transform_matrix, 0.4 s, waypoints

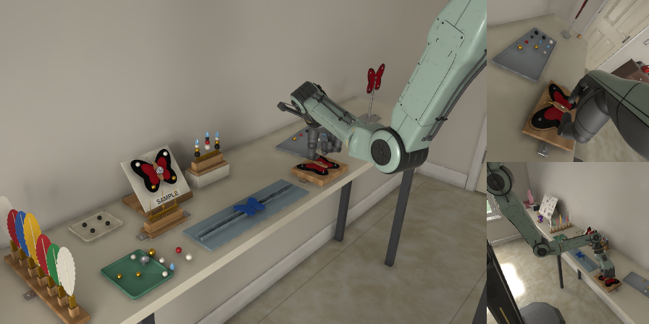R 543 -263 58, 1 1 -100, -5 -100 -1, 14, tips 22 34 129, 23 81 131, 8 52 89, -13 48 79. Base. Camera -185 848 694, 62 -65 -45, -71 -70 3
matrix: 0.999 -0.053 0.006 0.543 -0.053 -0.999 0.007 -0.263 0.006 -0.007 -1.000 0.058; gripper: 0.014; thumb: 0.022 0.034 0.129; index: 0.023 0.081 0.131; middle: 0.008 0.052 0.089; ring: -0.013 0.048 0.079
base: 0.000 0.000 0.000

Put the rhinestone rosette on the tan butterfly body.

matrix: 0.966 0.257 0.000 0.544 0.257 -0.966 0.005 -0.120 0.001 -0.005 -1.000 0.070; gripper: 0.013; thumb: 0.022 0.033 0.129; index: 0.023 0.079 0.131; ring: -0.013 0.048 0.080
base: 0.000 0.000 -0.001
